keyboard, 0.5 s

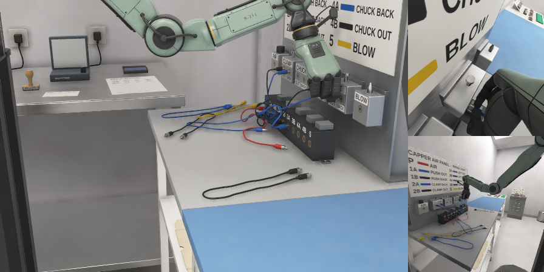R 313 320 1260, 13 93 34, 26 30 -92, 0, tips 23 42 129, 25 66 131, 8 54 75, -14 52 68. Base. Camera 477, 0 32 95, 100 1 0

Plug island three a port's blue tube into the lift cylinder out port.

> d12 w2 thumb 0 1 -2
